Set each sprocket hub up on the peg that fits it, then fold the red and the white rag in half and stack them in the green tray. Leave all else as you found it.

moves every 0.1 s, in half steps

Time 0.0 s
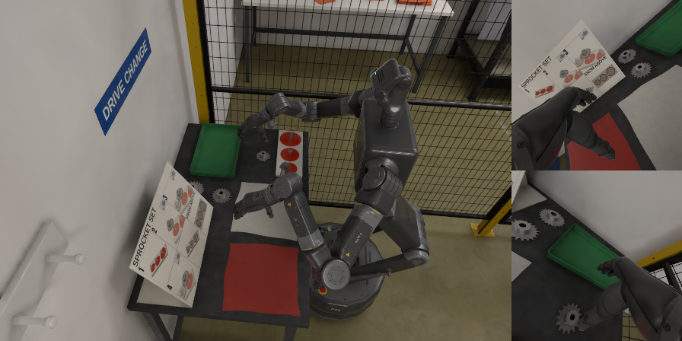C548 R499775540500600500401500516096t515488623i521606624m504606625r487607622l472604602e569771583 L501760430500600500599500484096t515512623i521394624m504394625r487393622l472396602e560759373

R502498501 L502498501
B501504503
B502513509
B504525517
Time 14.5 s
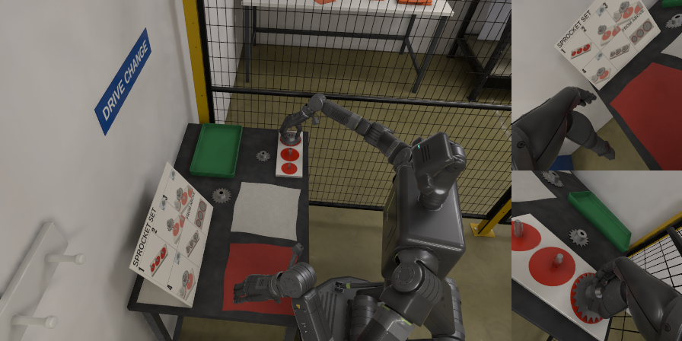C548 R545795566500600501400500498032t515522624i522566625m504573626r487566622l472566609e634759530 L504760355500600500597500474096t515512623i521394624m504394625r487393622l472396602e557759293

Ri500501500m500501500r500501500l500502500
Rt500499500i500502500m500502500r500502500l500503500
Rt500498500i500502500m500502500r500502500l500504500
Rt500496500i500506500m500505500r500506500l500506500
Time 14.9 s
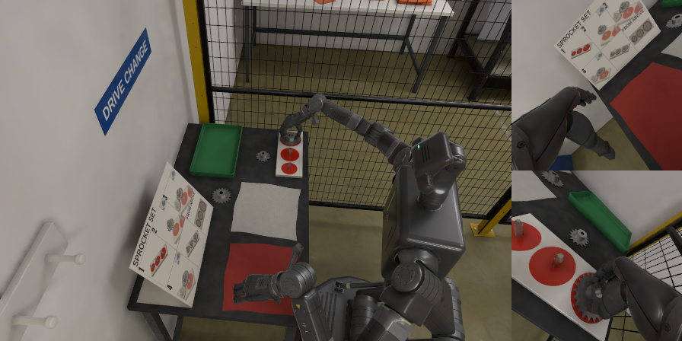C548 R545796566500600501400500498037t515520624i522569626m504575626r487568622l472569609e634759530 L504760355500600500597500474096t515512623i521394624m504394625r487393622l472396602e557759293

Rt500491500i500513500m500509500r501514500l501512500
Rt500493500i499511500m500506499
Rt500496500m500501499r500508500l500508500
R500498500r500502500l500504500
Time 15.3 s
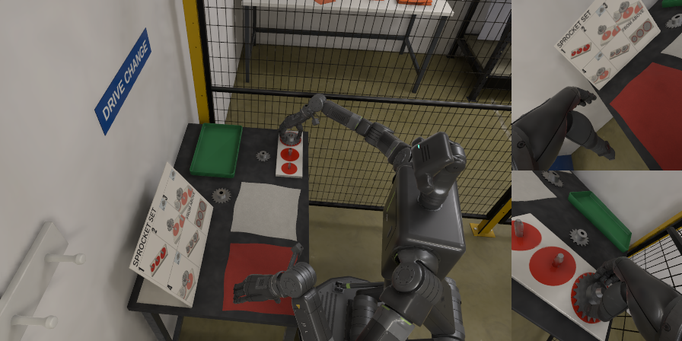C548 R545796566500600500400500498054t515512624i521581626m504582625r488582622l473581609e634759529 L504760355500600500597500474096t515512623i521394624m504394625r487393622l472396602e557759293

hold
R500494498m501500500l500502500
R500472498
R500444498
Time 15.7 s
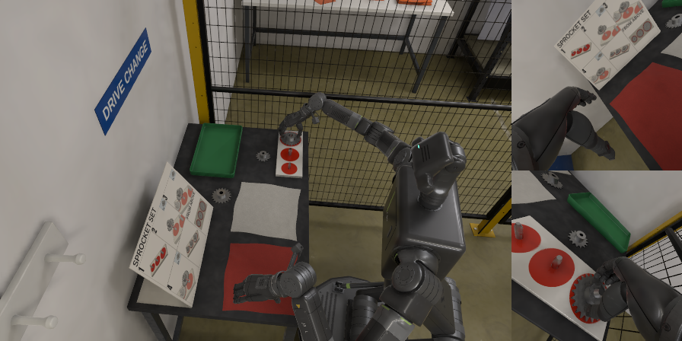C548 R545792566500600500400500498053t515512624i521581626m504581625r488582622l473584610e634759530 L504760355500600500597500474096t515512623i521394624m504394625r487393622l472396602e557759293

R489428486
R472430469500502500500
R453454449500504498500
R435482431500506500500
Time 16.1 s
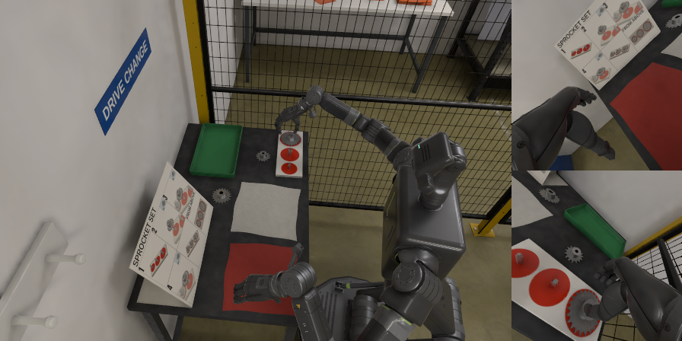C548 R538781559500600500400500500054t515512624i521581626m505581625r488582622l473584610e630755531 L504760355500600500597500474096t515512623i521394624m504394625r487393622l472396602e557759293

R426500421500506500500
R423502417500506500500
R423502417500506500500
R426502421500506500500
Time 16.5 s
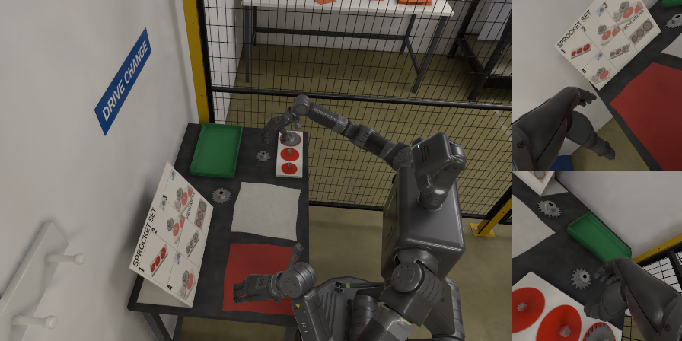C548 R522782542501600500400501505054t515512624i521581626m505581625r488582622l473584610e618760527 L504760355500600500597500474096t515512623i521394624m504394625r487393622l472396602e557759293

R426502419
R426504421500506502500
R426504419500506502500
R426502419498506500500
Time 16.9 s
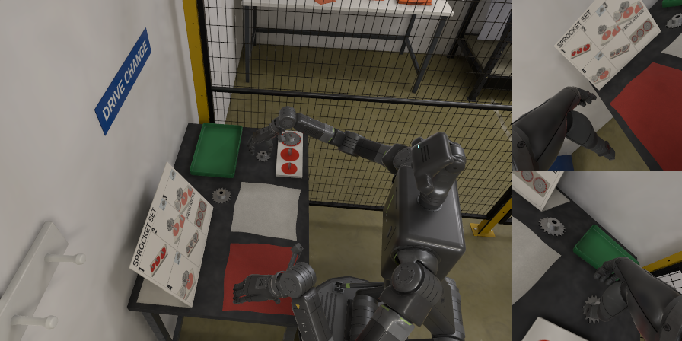C548 R506783526500600500400500508054t515512624i521581626m505581625r488582622l473584610e604763520 L504760355500600500597500474096t515512623i521394624m504394625r487393622l472396602e557759293

R426502421500506500500
R426502421500506502500
R429502422500506502500
R428502420500506500500
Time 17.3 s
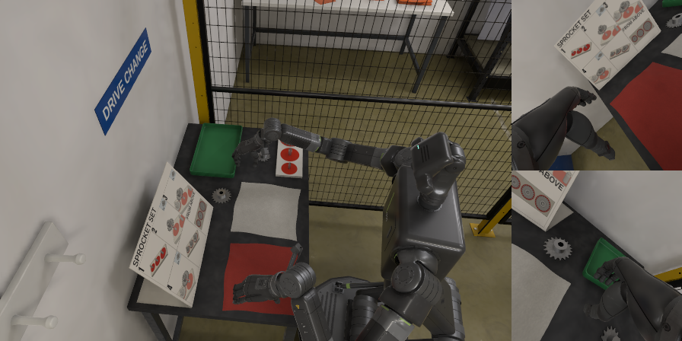C548 R490784509501600500401501513054t515512624i521581626m505581625r488582622l473584610e589763511 L504760355500600500597500474096t515512623i521394624m504394625r487393622l472396602e557759293

R426502419500506500500
R426502421500506502500
R429502422500506502500
R431502426
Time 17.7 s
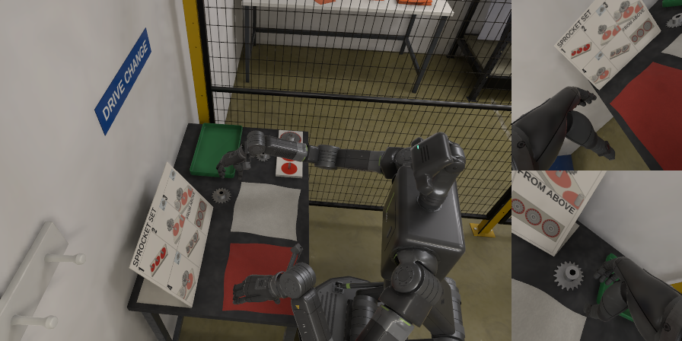C548 R474785493501600499401501517054t515512624i521581626m505581625r488582622l473584610e575759497 L504761355500600500597500474096t515512623i521394624m504394625r487393622l472396602e557759293

R442500435500504502500
R455500449500504502500
R475498473
hold
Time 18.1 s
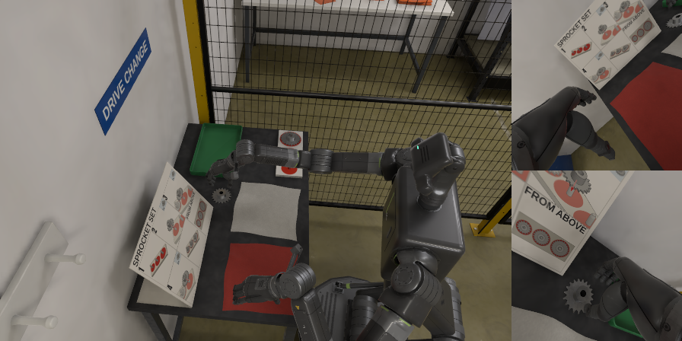C548 R466786483500600500402501519054t515512624i521581626m505581625r488582622l473584610e566754487 L504761355500600500597500474096t515512623i521394624m504394625r487393622l472396602e557759293

R502498501
hold
hold
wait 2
R505496503
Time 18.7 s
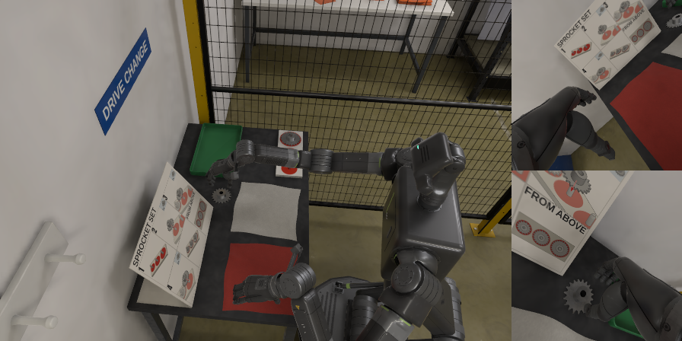C548 R466786483500600500402500519054t515512624i521581626m505581625r488582622l473584610e566754487 L504761355500600500597500474096t515512623i521394624m504394625r487393622l472396602e557759293

hold
hold
hold
R499516494
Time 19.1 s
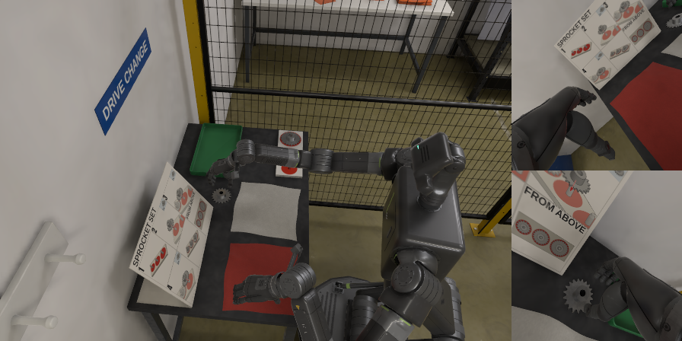C548 R466786484500600500402500519054t515512624i521581626m505581625r488582622l473584610e567755487 L504761355500600500597500474096t515512623i521394624m504394625r487393622l472396602e557759293

R496534491
R496546493
R500546498502502500500
R502542501
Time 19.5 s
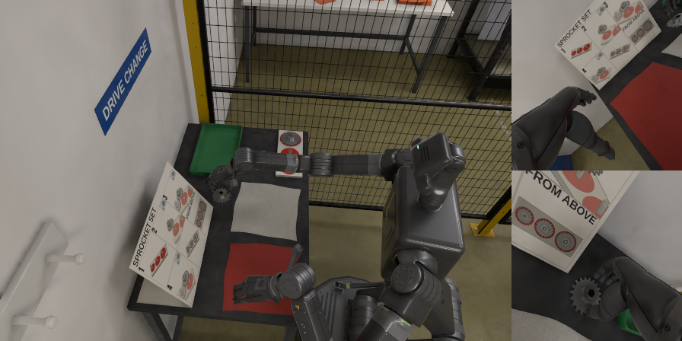C548 R465795482501600500402501520054t515512624i521581626m505581625r488582622l473584610e567757484 L504761355500600500597500474096t515512623i521394624m504394625r487393622l472396602e557759293

R502534500
R502518501
hold
R502498501
Rt500503500i500497500m499498500r500497500l500499500
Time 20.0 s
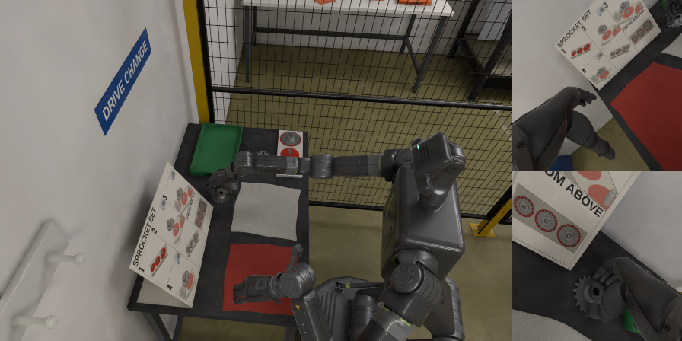C548 R465799482500600500402500520053t515512624i521581626m505581625r488582622l473584610e567759483 L504760355500600500597500474096t515512623i521394624m504394625r487393622l472396602e557759293

Rt500505500i500495500m499495500r500495500l500496500
Rt500505500i500495500r500495500
Rt500505500i500495500m500495500r500495500l500497500
Rt500504500i500495500m500495500r500495500l500497500
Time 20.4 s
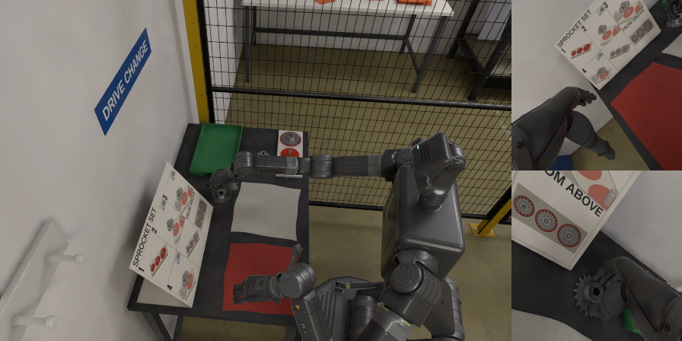C548 R465799482500600500402500520042t515518624i521575626m504575625r488576622l473580610e567759483 L504761355500600500597500474096t515512623i521394624m504394625r487393622l472396602e557759293

Rt500504500i500494500m500495500r500494500l500497500
Rt500504500i500494500m500495500r500494500l500497500
Rt500504500i500494500m500495500r500494500l500497500
Rt500499500i500494500m500496500r500494500l500496500
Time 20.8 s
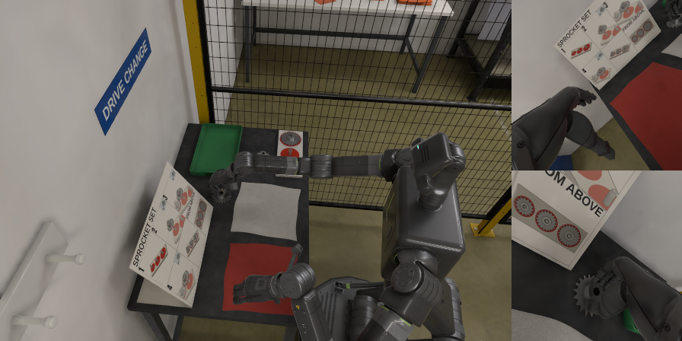C548 R465799482500600500402500520033t515520625i521568626m504569625r488568622l473576610e567759483 L504761355500600500597500474096t515512623i521394624m504394625r487393622l472396602e557759293

Ri500497500m500495500r500494500
Rt500506499i500497499m500499500l500494500
Rt501519496i500492497m501498499l500491500
R504498501t502529492i500487496m501495498
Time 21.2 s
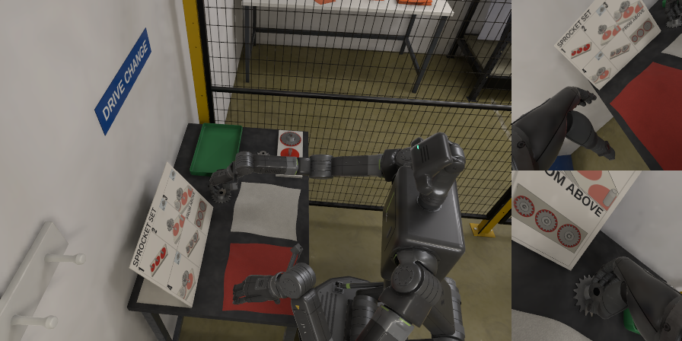C548 R465799482501600500402500520030t515522624i521567625m504568625r488563622l472568610e567759483 L504761355500600500597500474096t515512623i521394624m504394625r487393622l472396602e557759293

Rt503530491i499485495m501493497
R502492501i499484495m500492497r500499500l500497500
R500468502m500491497
R503440503r500499500
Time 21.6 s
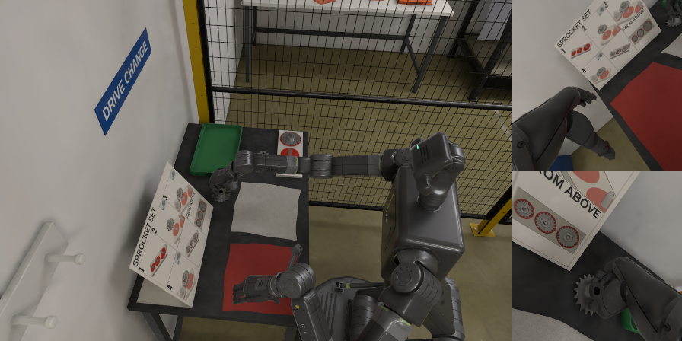C548 R465796482501600500402500520029t516523624i522567625m504569625r488562622l472564610e567758484 L503761355500600500597500474096t515512623i521394624m504394625r487393622l472396602e557759293

R507414504
R519412512498498500500
R542432531498494500500e522494550
R570464554500490500500
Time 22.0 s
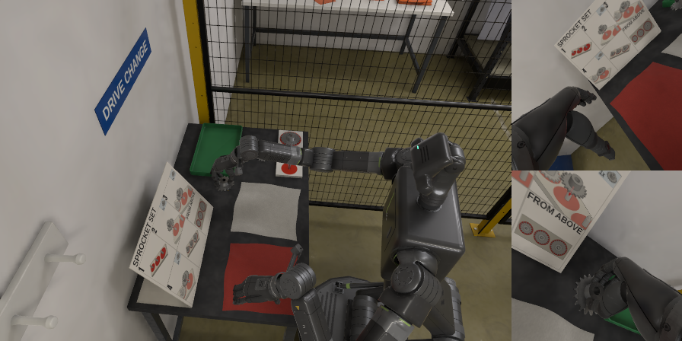C548 R471781486500600500401500517029t516524624i522567625m504569625r488562622l472563610e568755490 L504761355500600500597500474096t515512623i521394624m504394625r487393622l472396602e557759293

R585488566500488500500
R590494569500486500500
R590498567500486498500
R592498567500488498500
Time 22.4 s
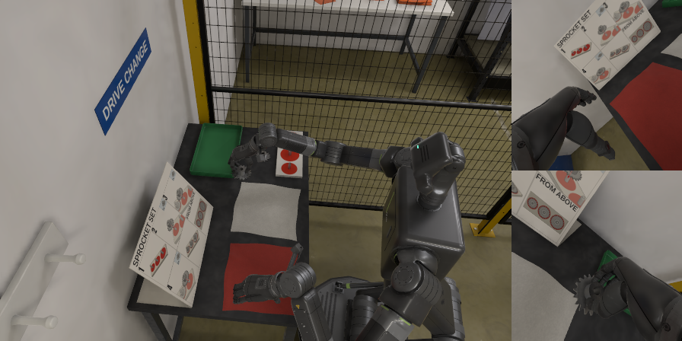C548 R489780500500600501400500508029t516524624i522567625m504569625r488562622l472563610e583762505 L504760355500600500597500474096t515512623i521394624m504394625r487393622l472396602e557759293

R590498567498488499500
R590498567500488498500
R590496567500486500500
R592498567500486500500
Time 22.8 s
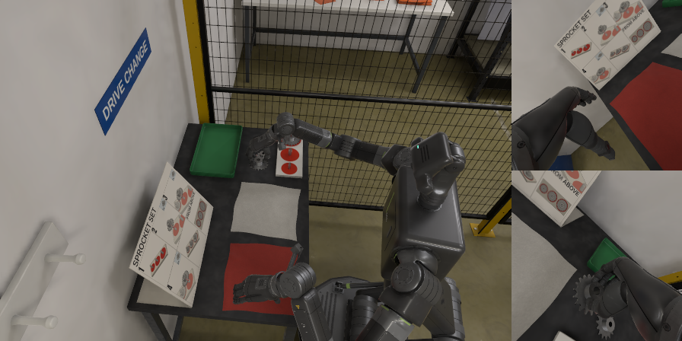C548 R508780514500600501400500499029t516524624i522567625m504569625r488562622l472563610e600765517 L504760355500600500597500474096t515512623i521394624m504394625r487393622l472396602e557759293

R590496569498488499500
R590496569498488499500
R590496567500488500500
R592498567500488500500
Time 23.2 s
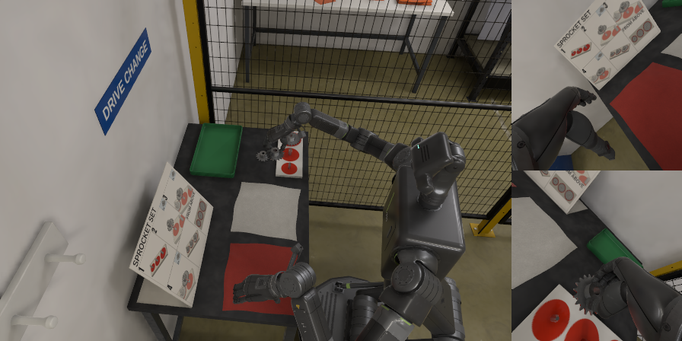C548 R526780528500600500401500490029t516524624i522567625m504569625r488562622l472563610e619763526 L504760355500600500597500474096t515512623i521394624m504394625r487393622l472396602e557759293

R589496564500488500500
R584498563500488498500
R565508549500490498500
R542516531500494500500
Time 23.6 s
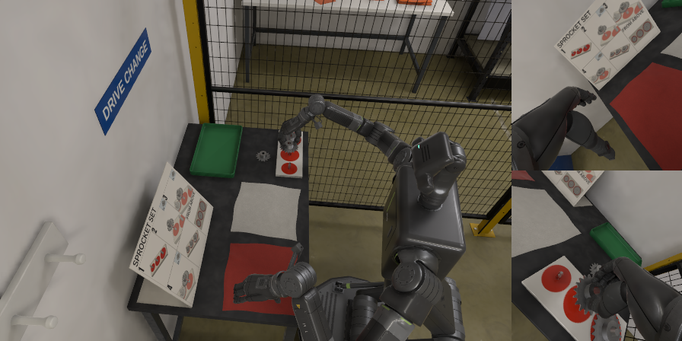C548 R542782540500600500402500482029t516524624i522567625m504569625r488562622l472563610e635758530 L504760355500600500597500474096t515512623i521394624m504394625r487393622l472396602e557759293

R522514513
hold
hold
hold
hold
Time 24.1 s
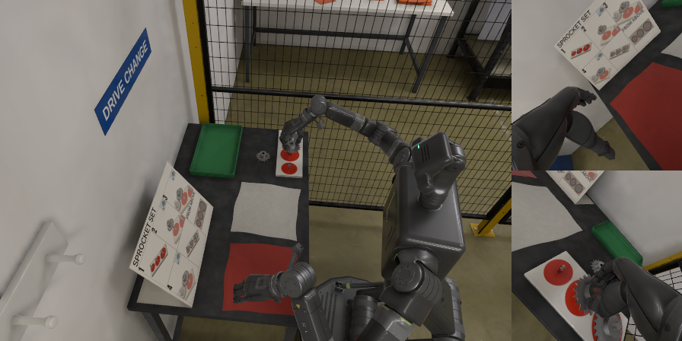C548 R543783541500600500402500482029t516524624i522567625m504569625r488562622l472563610e638758530 L504760355500600500597500474096t515512623i521394624m504394625r487393622l472396602e557759293

hold
hold
R499496496
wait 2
Ri498483495m501490496
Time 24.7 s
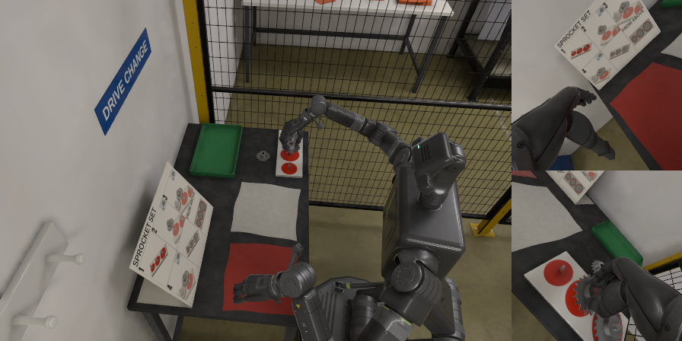C548 R543783541500600500402500482029t516524624i522567625m504569625r488562622l472563610e637758530 L504760355500600500597500474096t515512623i521394624m504394625r487393622l472396602e557759293

hold
R502498500
R500502500
R500506500
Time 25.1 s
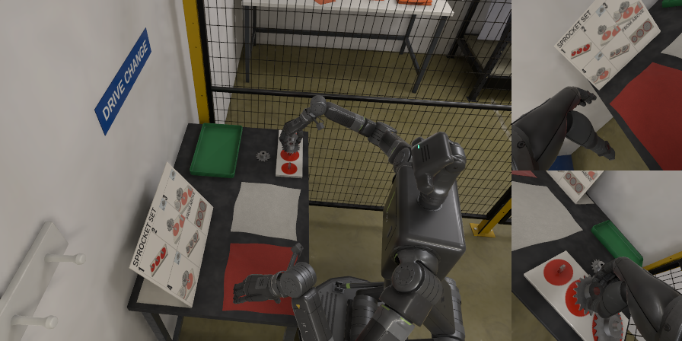C548 R543784541500600500402500482029t516524624i520567626m504569625r488562622l472563610e637759530 L504760355500600500597500474096t515512623i521394624m504394625r487393622l472396602e557759293

R500508498
R500508500
R502508500
R501508498
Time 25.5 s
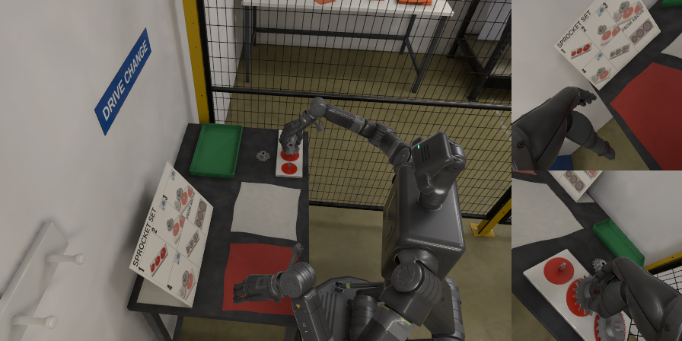C548 R543787541500600500402500482029t516524624i520567626m504569625r488562622l472563610e638760529 L504760355500600500597500474096t515512623i521394624m504394625r487393622l472396602e557759293

R501508498
R500508498
R500508498
R500508498
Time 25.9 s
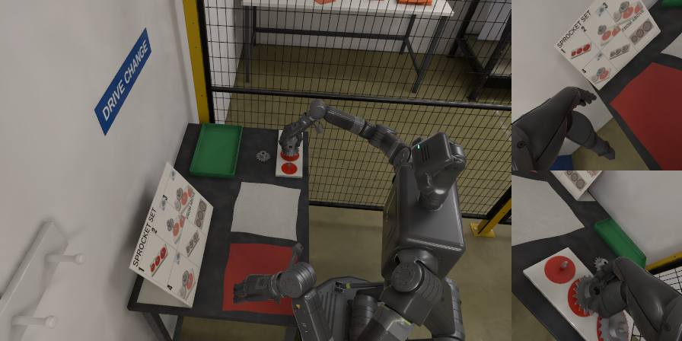C548 R543789541500600500402500482029t516524624i520567626m504569625r488562622l472563610e638761529 L504760355500600500597500474096t515512623i521394624m504394625r487393622l472396602e557759293

R502508500t502526492
R502508500
R501508498
R500508498
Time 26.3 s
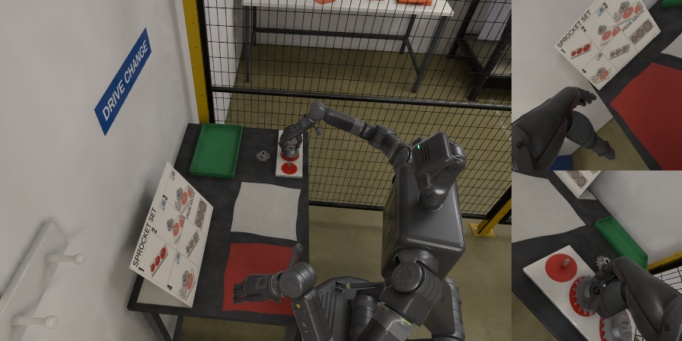C548 R543792541500600500402500482029t516523624i520567626m504568625r488562622l472563610e638762528 L504760355500600500597500474096t515512623i521394624m504394625r487393622l472396602e557759293

R500506498
R501506498
R501508498
R500508498
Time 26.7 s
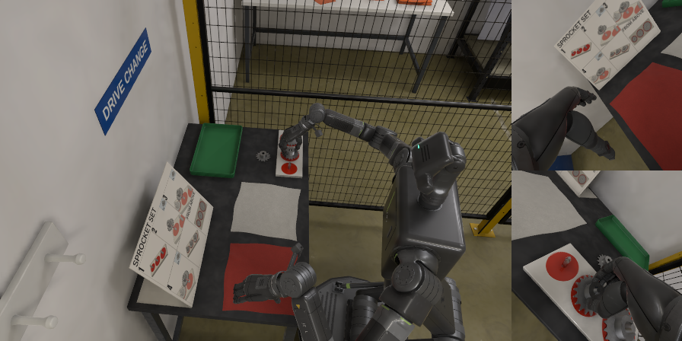C548 R543794541500600500402500482029t516523624i520567626m504568625r488562622l472563610e639762528 L504760355500600500597500474096t515512623i521394624m504394625r487393622l472396602e557759293

R500508498
R501506498
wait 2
R500500500t501523494i500485496m501491497
Rt500510498i500494499m500496499
Rt500499500i500501500m500501500
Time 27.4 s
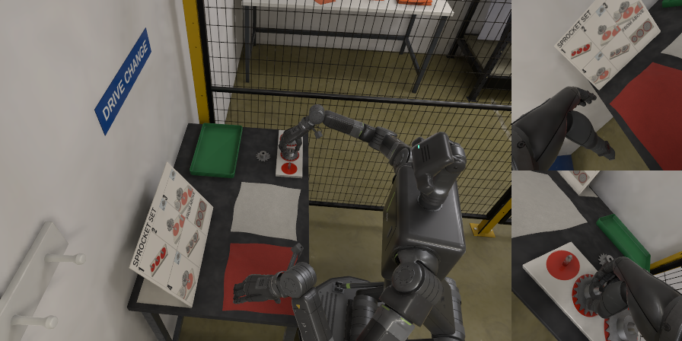C548 R543796541500600500402500482030t516523624i521567626m504569625r488562622l472563610e639763528 L504760355500600500597500474096t515512623i521394624m504394625r487393622l472396602e557759293

Rt500499500i499501500r500501500l500501500
Rt500499500i499502500m500502500r500503500l500503500
Rt500498500i500502500m500502500r500504500l500504500
Rt500496500i500505500m500505500r500506500l500506500
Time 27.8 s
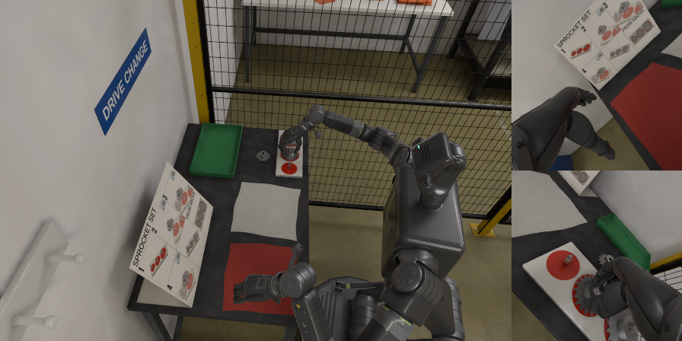C548 R543796541500600500402500482035t516521624i520570626m504571625r488565622l472566610e639763528 L504760355500600500597500474096t515512623i521394624m504394625r487393622l472396602e557759293

Rt500493500i500509500m500507500r500510500l501511500
Rt499495500i500507500r500510500l500512500
Rt499498500r500509500l500510499
hold
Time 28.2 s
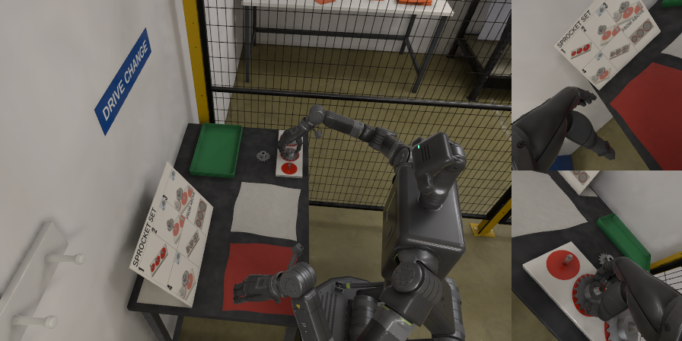C548 R543796541500600500402500482048t515515624i520578626m503578625r488576622l472579610e639763528 L504760355500600500597500474096t515512623i521394624m504394625r487393622l472396602e557759293

Rl500502500
R501496498r500502500
R501476498
R500448498
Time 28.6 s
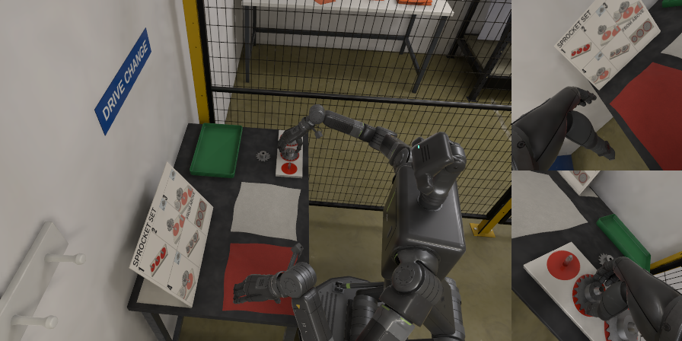C548 R543794541500600500402500482047t515515624i520578626m503578625r488579622l472581609e639763528 L504760355500600500597500474096t515512623i521394624m504394625r487393622l472396602e557759293

R485430499502502500500
R469430501500508500500
R441458501500514500500
R412490500500522500500
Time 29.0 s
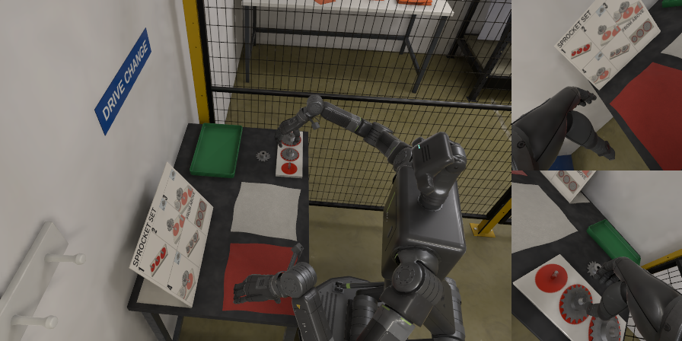C548 R537782542500600500401500487047t515515624i520578626m504578625r488579622l472581609e631759529 L504760355500600500597500474096t515512623i521394624m504394625r487393622l472396602e557759293

R397510499500524500500
R397514499500526500500
R412512500502522500500
R432510499502516501500
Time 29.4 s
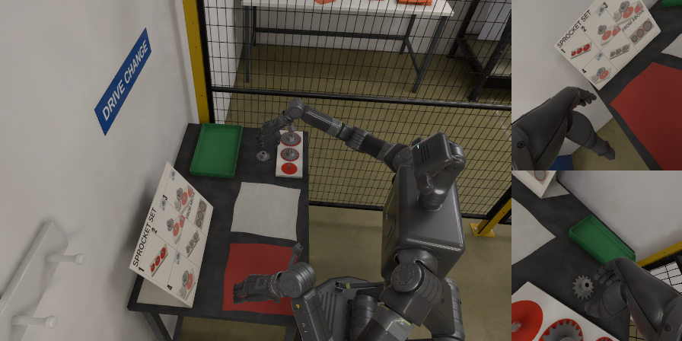C548 R516785542501600499400501504047t515515624i521578626m504578625r488579622l472581609e611761524 L504760355500600500597500474096t515512623i521394624m504394625r487393622l472396602e557759293

R461504499502510501500
hold
hold
hold
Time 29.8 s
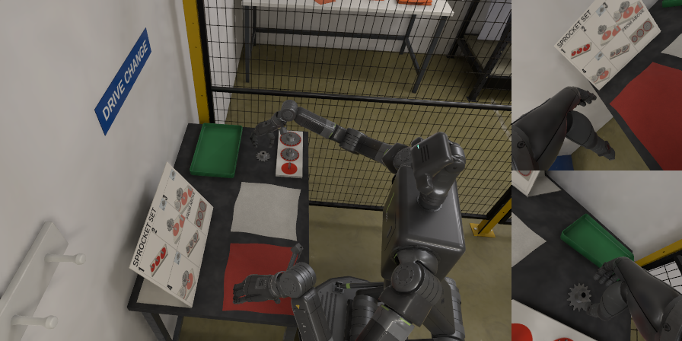C548 R511786542501600500400501509047t515515624i521578626m504578625r488579622l472581609e606761522 L504760355500600500597500474096t515512623i521394624m504394625r487393622l472396602e557759293

hold
hold
R501516498
R501534498
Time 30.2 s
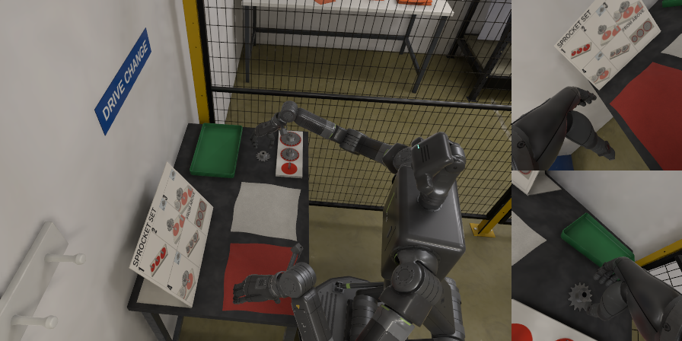C548 R511788542501600500400501509047t515515624i521578626m504578625r488579622l472581609e606761522 L504760355500600500597500474096t515512623i521394624m504394625r487393622l472396602e557759293

R501546496
R501546496
R501542496499502502500
R501534498
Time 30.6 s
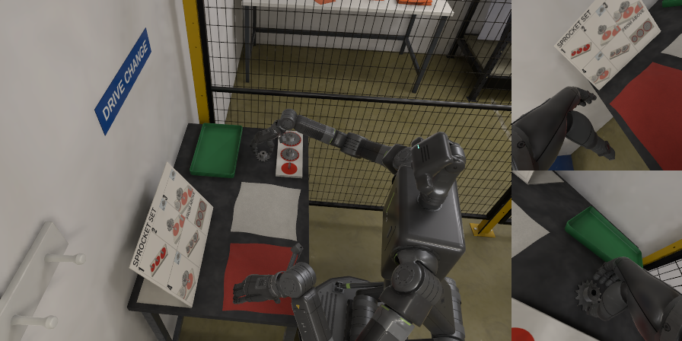C548 R511798541500600500400500509047t515515624i521578626m504578625r488579622l472581609e608765521 L504760355500600500597500474096t515512623i521394624m504394625r487393622l472396602e557759293

R503520497
hold
hold
Rt500503500i500496499m500497500r500497500l500498500
Rt500505500i500494499m500495500r500495500l500496500
